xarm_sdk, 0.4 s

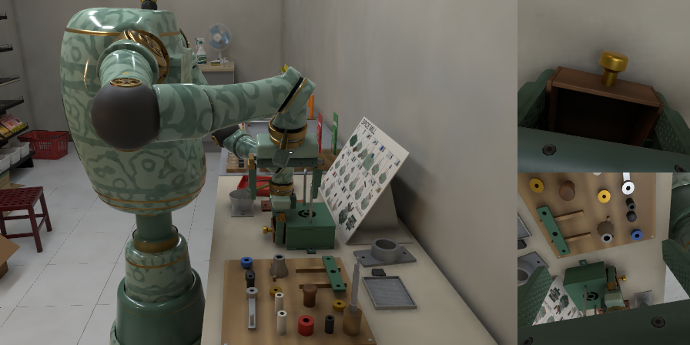R 328 -326 1095, -1 25 -97, -100 -1 0, 110. L 346 -4 839, -5 0 -100, -1 100 0, 91. Base. Camera 242 -1132 1431, 4 94 -34, 100 -4 0
right.set_servo_cartesian([327.9, -325.9, 1094.6, 179.8, 14.8, -89.7])
right.set_gripper_position(850)
left.set_servo_cartesian([345.6, -4.0, 839.0, 180.0, -3.1, -179.4])
left.set_gripper_position(700)
base.move(0.0, 0.0, 0.0)

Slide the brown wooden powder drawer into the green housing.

right.set_servo_cartesian([327.7, -325.8, 1094.8, 179.8, 14.8, -89.7])
left.set_servo_cartesian([350.4, -4.3, 839.3, 180.0, -2.8, -179.5])
left.set_gripper_position(624)
